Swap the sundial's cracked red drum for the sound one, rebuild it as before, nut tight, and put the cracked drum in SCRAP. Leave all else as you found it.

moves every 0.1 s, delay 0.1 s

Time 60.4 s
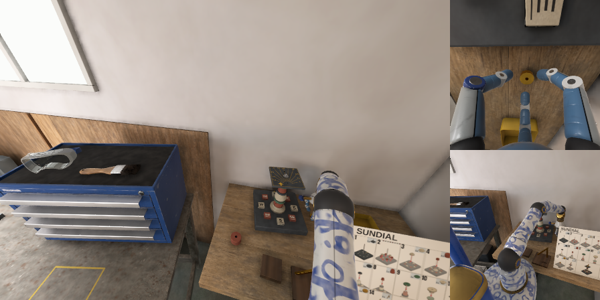C533 R616683381502600502560497580054t500465646i530517646m470518647e570585319

R488456464499495501500t500482500i516509500m484509500
R486451465499494501500t500485500i514508500m486508500
R485450469499494501500i509505500
R484448473498493501500
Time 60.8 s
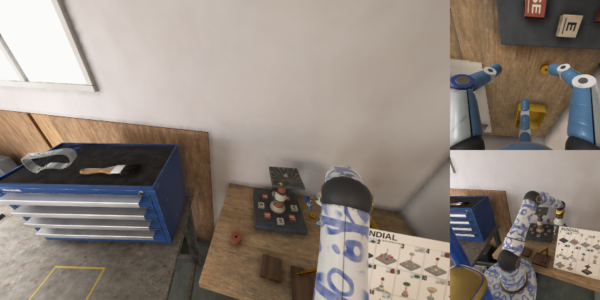C533 R611665367502600503554497584094t500444646i547527647m453528647e564564306

R483447476498493501500
R482445480499493500500
R480444483499492500500
R478444488499492501500
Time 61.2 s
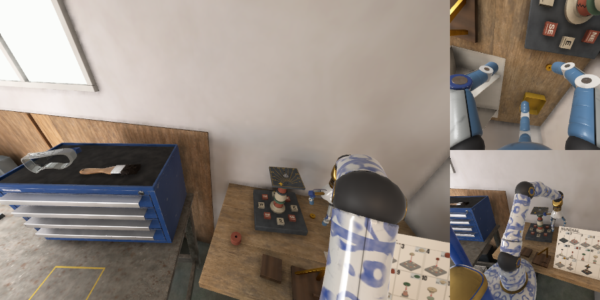C533 R604642358502600502545497589100t500442646i550529647m450529647e557551292

R477444493498492501500
R475444498498492501500
R473446505499492501500
R471451514499492500500
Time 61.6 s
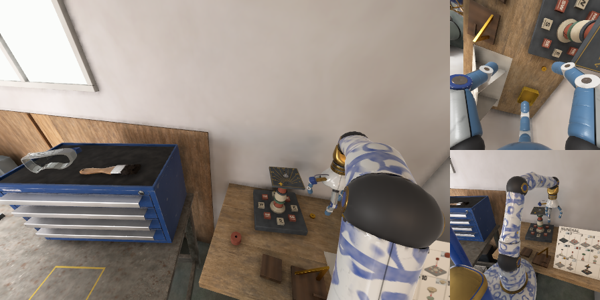C533 R593618355501600501534498594100t500442646i550529647m450529647e552546284

R468457524499492500500
R467474537499492500500
R469492546500493501500
R474512551500493501500
